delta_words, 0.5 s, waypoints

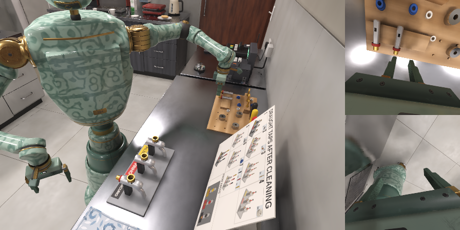R -470 738 475, 0 100 0, -90 0 -43, 110. L 278 586 979, 0 100 0, -31 0 -95, 32. Base. Camera 1561, 1 61 79, 100 -2 0

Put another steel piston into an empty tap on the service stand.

R right 0 tipaway 0 L right 14 down 16 away 19 tipaway 0 B500500500
